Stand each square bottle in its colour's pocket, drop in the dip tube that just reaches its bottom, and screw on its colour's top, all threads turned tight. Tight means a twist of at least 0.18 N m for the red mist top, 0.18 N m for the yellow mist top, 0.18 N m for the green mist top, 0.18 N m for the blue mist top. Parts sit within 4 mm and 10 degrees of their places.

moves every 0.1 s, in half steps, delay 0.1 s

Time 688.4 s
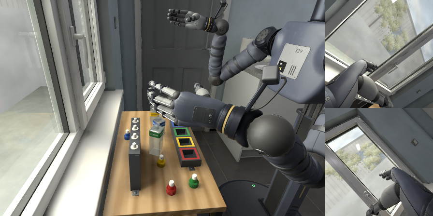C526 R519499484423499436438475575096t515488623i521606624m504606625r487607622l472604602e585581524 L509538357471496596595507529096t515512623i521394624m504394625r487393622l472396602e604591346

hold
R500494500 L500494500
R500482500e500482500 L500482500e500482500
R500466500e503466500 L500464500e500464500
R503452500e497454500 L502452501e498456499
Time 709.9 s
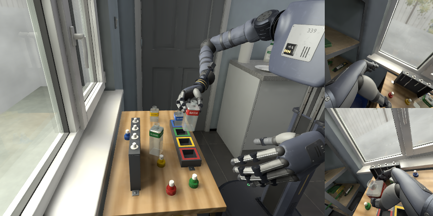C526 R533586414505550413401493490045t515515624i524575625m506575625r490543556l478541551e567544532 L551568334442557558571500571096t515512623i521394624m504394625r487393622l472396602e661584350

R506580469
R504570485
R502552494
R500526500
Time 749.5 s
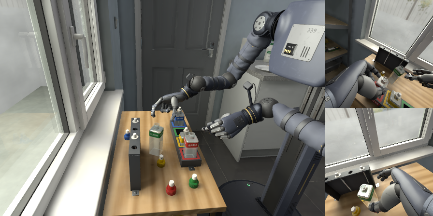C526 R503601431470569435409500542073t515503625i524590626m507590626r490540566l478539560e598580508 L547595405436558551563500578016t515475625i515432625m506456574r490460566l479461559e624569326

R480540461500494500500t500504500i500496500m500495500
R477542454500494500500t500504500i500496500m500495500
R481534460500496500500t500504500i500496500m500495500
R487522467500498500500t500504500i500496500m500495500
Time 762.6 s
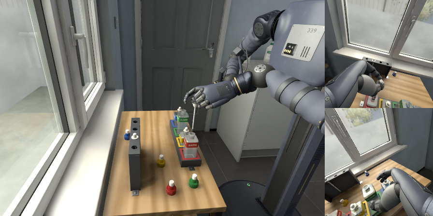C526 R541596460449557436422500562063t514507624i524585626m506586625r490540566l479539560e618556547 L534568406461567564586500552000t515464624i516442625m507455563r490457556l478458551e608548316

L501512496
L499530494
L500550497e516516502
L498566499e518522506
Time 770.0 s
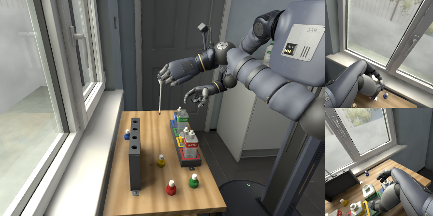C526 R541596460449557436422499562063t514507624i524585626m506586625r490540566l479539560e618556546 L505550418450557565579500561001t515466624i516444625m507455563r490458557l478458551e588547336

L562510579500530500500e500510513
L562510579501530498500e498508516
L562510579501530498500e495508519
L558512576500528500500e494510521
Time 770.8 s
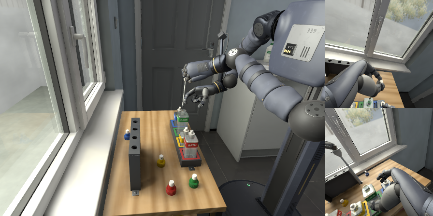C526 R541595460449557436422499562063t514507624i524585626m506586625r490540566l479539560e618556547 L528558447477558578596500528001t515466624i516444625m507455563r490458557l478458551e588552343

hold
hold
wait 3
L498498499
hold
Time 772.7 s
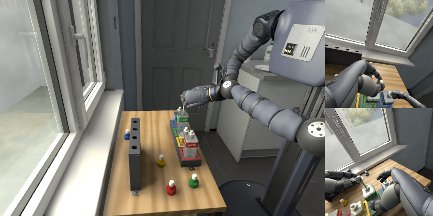C526 R541596460449557436422499562063t514507624i524585626m506586625r490540566l479539560e618556546 L529589448477557579596500528001t515466624i516444625m507455563r490458557l478458551e600565345

L498544499
L500532500
L500516500
hold
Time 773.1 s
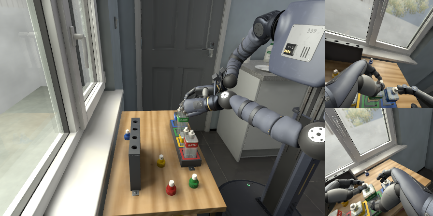C526 R541596460449557436422499562063t514507624i524585626m506586625r490540566l479539560e618556547 L529596448477557579596500528001t515466624i516444625m507455563r490458557l478458551e602568346

hold
Rt501503500i500498500m500498500 Lt500491498i501508498r500499499
Rt501505500i500499500 L500498500500502503500t500497499i500503499
Rt500502500i500498500 Lt500501500i500499500r500501500
Rt500505500i500498500m500497500 Lt500502500i500498500r500501500
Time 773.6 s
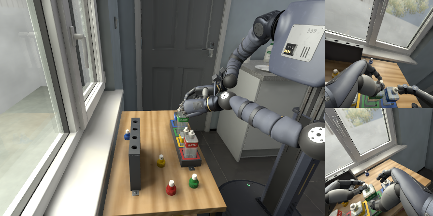C526 R541596460449557436422499562059t515511624i524584626m506584625r490540566l479539560e618556547 L529596448477557579596501527002t515466624i516443625m507455563r490457556l478458551e602568346

Rt500499500i500499500m500499500 Lt501503500i500497500
Rt500499500 L500496497t500504500i499496500
Rm500501500 L504478485t500507500i499492500m500501505r500501502l501502502
R498496499 L509462469500498497500t500505500i499492500m500501504r500501506l500501503
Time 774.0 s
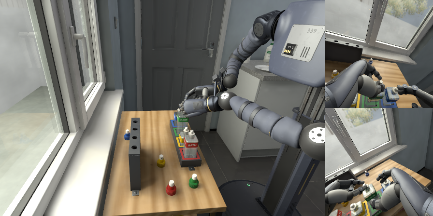C526 R541596460449557436422499562057t515511624i524583626m506583625r490540566l479539560e618556547 L529595447477557579596501527008t515471624i515439625m507455563r490458556l478458551e602567344

R495484494502492497500 L519468444500494497500m499501507r500501505l500502506e513480447
R491470485506482495500 L526482424500494500500e533484432
R484466478512474494500 L531498412500494500500m500499504r500500502l500500503e550490430
R479470471515468494500 L532510411501492498500m500500502r500500502l501500502e559492432
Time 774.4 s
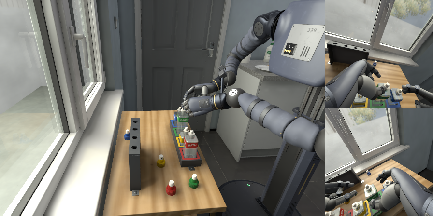C526 R540591458456561434416500555057t515511624i524583626m506583625r490540566l479539560e611551549 L533589433474558578595500531015t515474624i515431625m506457570r490460562l478461557e609564331

R476476466515466494500 L532512411503492500500m500500502r500500502e563490435
R473486463515468494500 L531512412500492500500m500500502r500500502e565486439
R471492462514468495500 L532514411500492500500m500500502r500500502l500500501e566480442
R472496458514466495500 L530512409500492500500r500500502e567476446
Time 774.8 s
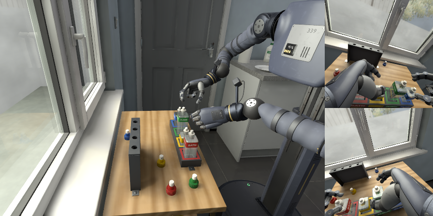C526 R535588450476570433405499532058t515511624i524583626m506583625r490540566l479539560e598547549 L540592413470557576593500537016t515475624i515431625m506457573r490460565l479461559e623560317

R472498458515466497500 L531512412500492500500e567474450
R472496458515468497500 L528512418500492500500e563472458
R472496458514468498500 L523510434500494500500e551474467
R472498458516468500500 L517506452500496500500e537480478
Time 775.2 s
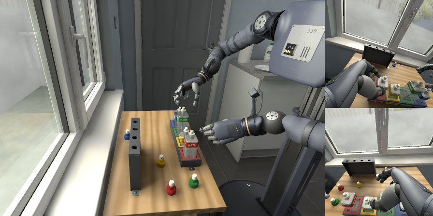C526 R529587441494578437400499508058t515511624i524583626m506583625r490540566l479539560e585547544 L546595394465557574590500543016t515475624i515431625m506457574r490460566l478461560e637554307

R472500458514468501500 L508504473e521490489
R473498456514466501500 Le505498497
R473498456516466502500
R473498456515468504500
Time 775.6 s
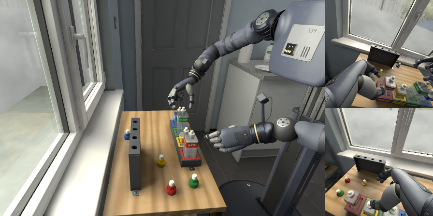C526 R523587432509584447402499482058t515511624i524583626m506583625r490540566l479539560e573546535 L548595390464557574590500544016t515475624i515431625m506457574r490460566l478461560e639553306

R473498456515468504500
R473498456515468507500
R474496455514466508500
R474498455514464508500
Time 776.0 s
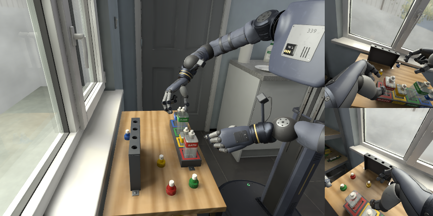C526 R518587422517590460409499458058t515511624i524583626m506583625r490540566l479539560e562544525 L548595390464557574590500544016t515475624i515431625m506457574r490460566l478461560e639553306

R473504453515464510500
R473512451516462512500
R474526452515458514500
R474542455513456515500
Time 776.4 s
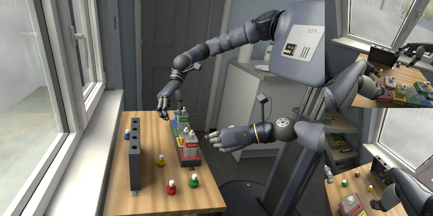C526 R512589412519595477426499433058t515511624i524583626m506583625r490540566l479539560e553542511 L548595390464557574590500544016t515475624i515431625m506457574r490460566l478461560e639553306

R476562459512452520500
R481580462513450523500
R484592465513450523500
R485592468511450521500
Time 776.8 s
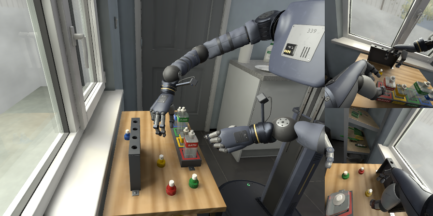C526 R507605404511599492455498411058t515511624i524583626m506583625r490540566l479539560e550546495 L548595390464558574590500544016t515475624i515431625m506457574r490460566l478461560e639553306

R487576475508458519500e502518433
R492556481506470515500
R495528491503484510500
hold
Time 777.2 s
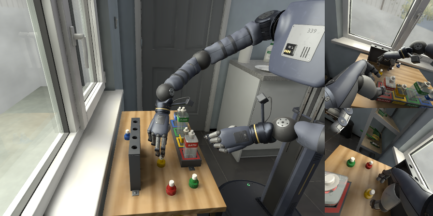C526 R504620398501600500482500402058t515511624i524583626m506583625r490540566l479539560e551549483 L548595389464557574590500544016t515475624i515431625m506457574r490460566l478461560e639553306

R500500503
R500500503
hold
hold
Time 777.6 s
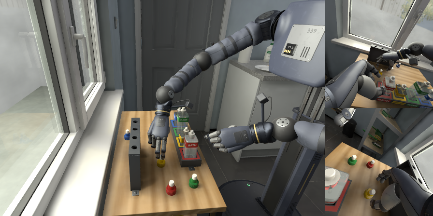C526 R504620399500600500482500402058t515511624i524583626m506583625r490540566l479539560e551549484 L548595390464557574590500544016t515475624i515431625m506457574r490460566l478461560e639553306

R498518499t500505500i500495500m500495500
R497538500
R499552502t500505500i500495500m500495500
R498554499t500504500i500495500m500495500
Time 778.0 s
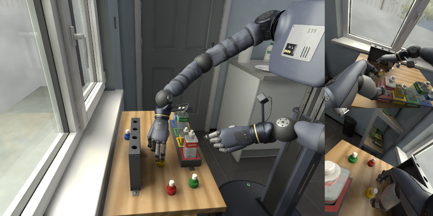C526 R503627399500600500482500402048t515515624i524578626m506578626r490540566l479539560e553552480 L548595390464557574590500544016t515475624i515431625m506457574r490460566l478461560e639553306

R500550500t500504500i500494500m500495500
R500536500t500504500i500494500m500495500
R500520500t500504500i500494500m500495500
Rt500504500i500494500m500495500
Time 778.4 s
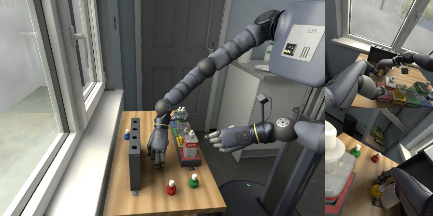C526 R503635399500600500482500402036t515520624i524571626m506572626r490540566l479539560e555555475 L548595390464557574590500544016t515475624i515431625m506457574r490460566l478461560e639553306

Rt500504500i500494500m500495500
Rt500504500i500493500m500495500
Rt500499500i500498500m500494500
Rt500502499i499497499m500499499
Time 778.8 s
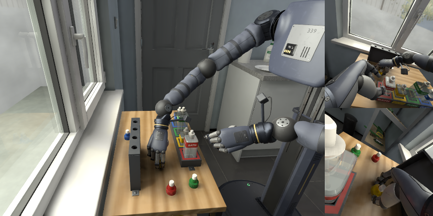C526 R503635399500600500482500402030t515521625i524565626m506566626r490540566l479539560e555555475 L548595390464557574590500544016t515475624i515431625m506457574r490460566l478461560e639553306

Rt501511498i499495498m500497498r500500499l500500499
R500494500t501518497i499492498m500495498r500500497l501500497
R502470501500494500500m500494498
R503440505500486500500i499491498m500493498r500500497l501501497
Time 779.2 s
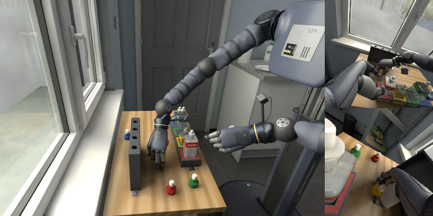C526 R503633399500600500484500401027t515523624i524565626m506567625r490540563l479539557e555555476 L548595390464557574590500544016t515475624i515431625m506457574r490460566l478461560e639553306

R510422510500464500500t501515496r500500497e474464530
R516416515501442498500t502516496i498490497m500492497l500500498
R518420519501432498500t502518495i498489497r500500497l500500498
R521428522501428498500t502520494i498488496m499491496l500500498
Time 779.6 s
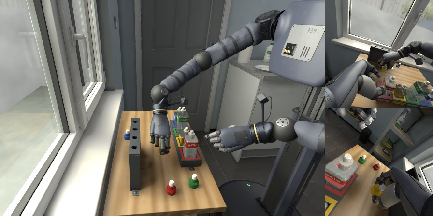C526 R506615402499600500521500402027t515523624i524565626m507566625r491540560l479540554e549547481 L548595390464557574590500544016t515475624i515431625m506457574r490460566l478461560e639553306

R524440524500426500500r500501497l500501498
R528450529498424499500l500501498
R533466536500424497500t502521495
R539480538501426498500i498489497r499501499l500501499e490478484
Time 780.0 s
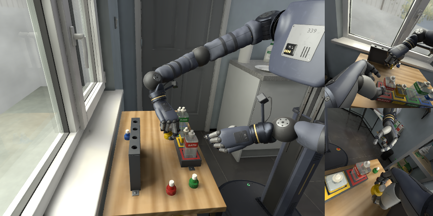C526 R512604408499600499570500429027t515523624i524564626m506566625r491541557l479541552e546541478 L548595390464557574590500544016t515475624i515431625m506457574r490460566l478461560e639553306

R540488539501426498500
R541490542501426498500
R542492543501426498500m500492497r500502499l500500499
R541494545501424498500
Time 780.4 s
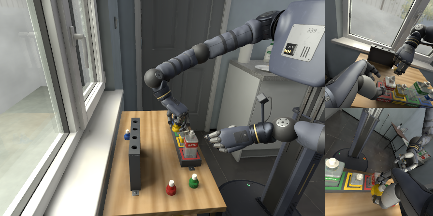C526 R521602417499600499597501477027t515523624i524564626m506566625r490542556l478542551e545538478 L548595390464557574590500544016t515475624i515431625m506457574r490460566l478461560e639553306

R542494543501424498500
R541496542501428498500e495490513
R534508537501440498500e496492512
R527524527501454498500e498496503
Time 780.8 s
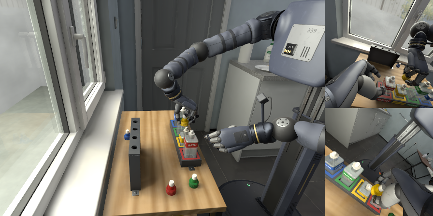C526 R529601426499600499596501529027t515524624i524564626m506566625r490543556l478542551e545537481 L548595390464557574590500544016t515475624i515431625m506457574r490460566l478461560e639553306

R515538514501474498500e499498494
R503540505e501504488
R500526500500498500500
hold
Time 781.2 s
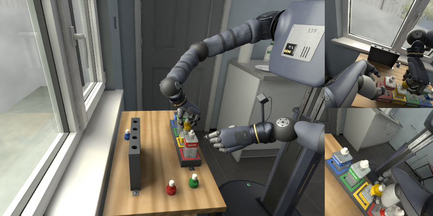C526 R531609428500600500591500540027t515524624i524564626m506566625r490543556l478542551e545537479 L548595390464557574590500544016t515475624i515431625m506457574r490460566l478461560e639553306

hold
hold
R502502501505500504500
R499508502508502509500
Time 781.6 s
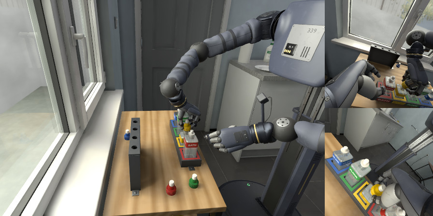C526 R531609428499600501591501541027t515524624i524564626m506566625r490543556l478542551e545537479 L548595390464557574590500544016t515475624i515431625m506457574r490460566l478461560e639553306

R500512500
R500514500502500501500
R502510501
hold
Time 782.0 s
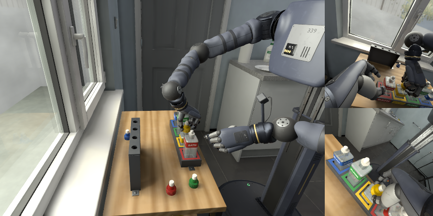C526 R531612429496600504592502540027t515524624i524564626m506566625r490543556l478542551e545538478 L548595390464557574590500544016t515475624i515431625m506457574r490460566l478461560e639553306

R500500500
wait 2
R500504500
R500508500500506500500
R500508497495542496500
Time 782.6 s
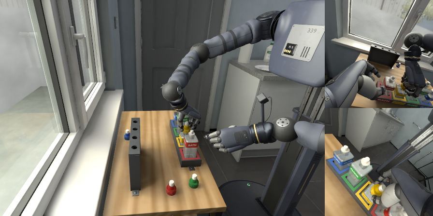C526 R531613429496600504592502540027t515524624i524564626m506566625r490543556l478542551e546539478 L548595390464557574590500544016t515475624i515431625m506457574r490460566l478461560e639553306

R500504497491580495500
R500502500492598497500e511518577
R500502500496602499500
R498502499497602500500
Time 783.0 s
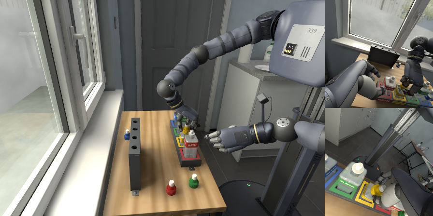C526 R531613428499600501598501481026t515524624i525564626m506566625r490543556l478542551e548543493 L548595390464557574590500544016t515475624i515431625m506457574r490460566l478461560e639553306

R500502497498602499500t503520494i497488496m500492498e529512593
R498502499498602499500
R500502500499600502500
R499502502499596502500
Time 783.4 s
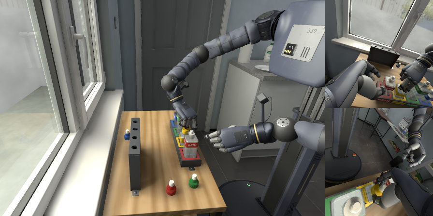C526 R531613428500600501558501418026t515524624i524565626m506566625r490543556l478542551e555545512 L548595390464557574590500544016t515475624i515431625m506457574r490460566l478461560e639553306

R499502502497590500500
R498502499499586502500e536508548
R501502498500584500500e551540532
R501502498498584499500e572574515
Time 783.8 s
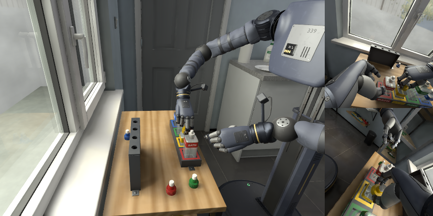C526 R531613428500600501494500400027t515524624i524564626m506566626r490543556l478542551e564548522 L548595390464557574590500544016t515475624i515431625m506457574r490460566l478461560e639553306

R499502502500588500500e577584499
R499502502502594501500
R498502499502598501500
R497502500500600500500
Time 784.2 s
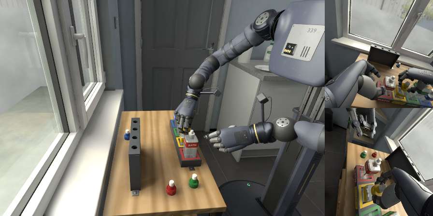C526 R531613428500600500432500426027t515524624i524564626m506566626r490543556l478542551e578565519 L548595390464557574590500544016t515475624i515431625m506457574r490460566l478461560e639553306

R499502502500602500500
R502502501502594501500
R502500501503556500500
R500500500503518500500
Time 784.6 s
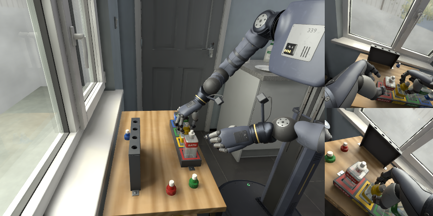C526 R531613428499600499401499487027t515524624i524564626m506566626r490543556l478542551e587577505 L548595390464557574590500544016t515475624i515431625m506457574r490460566l478461560e639553306

hold
hold
R503500500501504498500t502515496i499491497m500494497
R503502500501506498500t501505499i500497499m500498499
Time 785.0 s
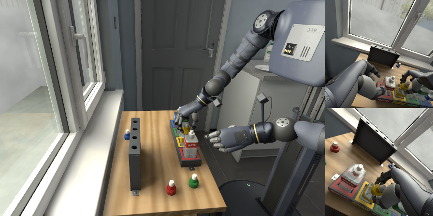C526 R530613428499600500400499490027t515524624i524564626m506566626r490543556l478542551e587577504 L548595390464557574590500544016t515475624i515431625m506457574r490460566l478461560e639553306

R500502500t500499500i500501500m500501500
R500500500t500498500i499502500m500502500
R502500501500498500500t500497500i499503500m500503500
R500500500500488500500t500496500i500504500m500504500
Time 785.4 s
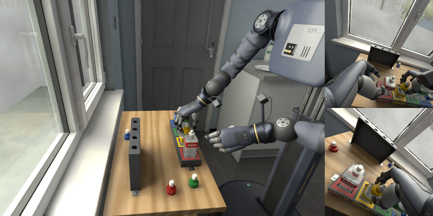C526 R531614428500600500400500492031t514521624i524567626m506568625r490543556l478542551e587577504 L548595390464557574590500544016t515475624i515431625m506457574r490460566l478461560e639553306

R500500500500452500500t500494500i500511500m500508500r500498504l500499504
R500498500500418500500t500497500i500509500l500499503e464450576
R500498500500402500500i500505500r500498506l501498505
R500500500498400499500m501501500l500500503
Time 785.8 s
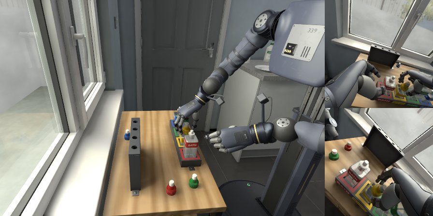C526 R531614428500600501413500451045t514517624i524577626m506576625r490541559l478541554e581568517 L548595390464557574590500544016t515475624i515431625m506457574r490460566l478461560e639553306

R500500500498404499500r500500504l500501503
R500498500498410499500r500500502l500500502
R500498500498414499500r500500502
R500498500498416499500r500500502e446452491
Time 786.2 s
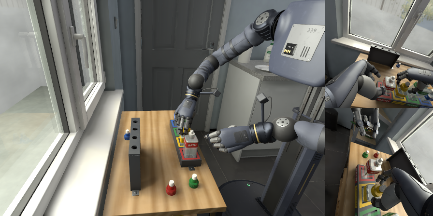C526 R531614428500600501466501406045t514517624i524577626m507577625r490541564l478540558e569555522 L548595390464557574590500544016t515475624i515431625m506457574r490460566l478461560e639553306

R499498502498414499500l501500501
R497498500498408499500r500500501
R500498497498404499500l500500501
R502498497500402500500l500499501
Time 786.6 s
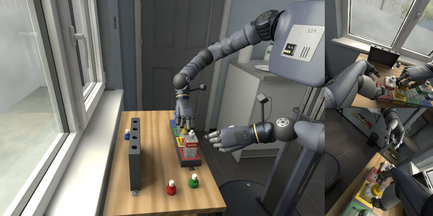C526 R531614428500600500532500405045t514517624i524577626m507577625r490541566l479540559e559550513 L548595390464558574590500544016t515475624i515431625m506457574r490460566l478461560e639553306

R503498500500400500500
R500498500500398500500
R499500502500398500500e463478408
R500500500502400501500
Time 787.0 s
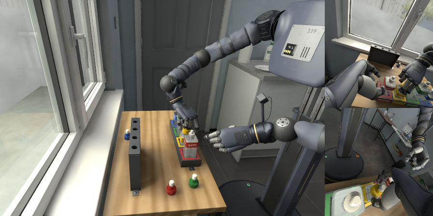C526 R531614428500600499589500454045t514517624i524577626m507577625r490540566l479539560e551547495 L548595390464558574590500544016t515475624i515431625m506457574r490460566l478461560e639553306

R499500502502400501500e475472415
R500500503502400501500
R499498502502412501500
R500500500502450501500
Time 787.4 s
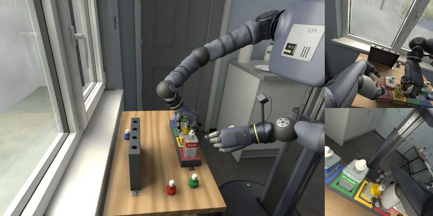C526 R531613428500600499596500527045t514517624i524577626m507577625r490540566l479539560e547543479 L548595389464557574590500544016t515475624i515431625m506457574r490460566l478461560e639553306

R499500502502484501500
hold
hold
Rt501505501i500494500m500495500
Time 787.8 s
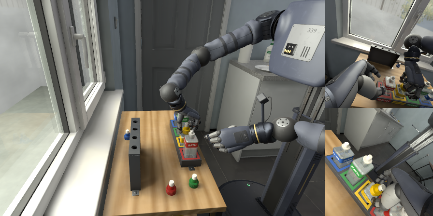C526 R531613428500600500591500541045t514517624i524577626m507577625r490540566l479539560e547542478 L548595390464557574590500544016t515475624i515431625m506457574r490460566l478461560e639553306

hold
Rt500505500i500493500m500495500
Rt500505500i500493500m500495500
Rt500505500i500493500m500495500
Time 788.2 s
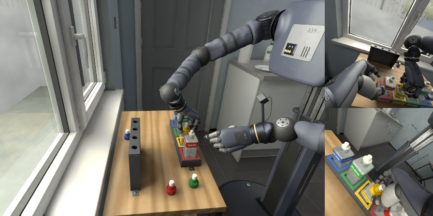C526 R531613428500600500591500541033t515522625i524570626m507571625r490540566l479539560e547542478 L548595390464557574590500544016t515475624i515431625m506457574r490460566l478461560e639553306

Rt500500499i500498500m500495500
Rt500500499m500495500
Rt501508499i499494499m500498499
Rt501516497i499491498m499496498r500500498l500500498
